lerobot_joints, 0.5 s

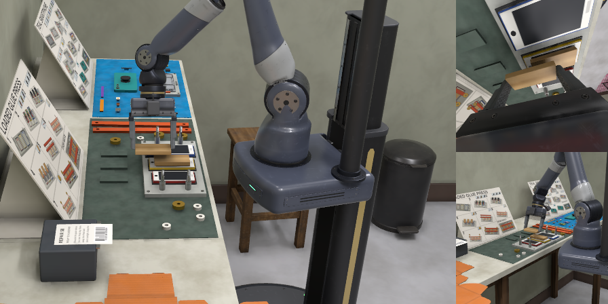R joints 28 30 109 27 51 -123, 390 -86 69, 8 36 -93, -97 24 1, 91. Torso joints 513. Base. Camera 894 1560 900, -36 -82 -44, -93 37 7
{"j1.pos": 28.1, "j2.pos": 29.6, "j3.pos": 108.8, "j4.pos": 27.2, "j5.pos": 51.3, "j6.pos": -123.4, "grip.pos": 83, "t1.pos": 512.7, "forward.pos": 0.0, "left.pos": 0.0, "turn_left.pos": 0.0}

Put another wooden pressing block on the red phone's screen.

{"j1.pos": 16.0, "j2.pos": 25.4, "j3.pos": 120.1, "j4.pos": 34.3, "j5.pos": 41.6, "j6.pos": -119.6, "grip.pos": 75, "t1.pos": 512.8, "forward.pos": 0.0, "left.pos": 0.0, "turn_left.pos": 0.0}
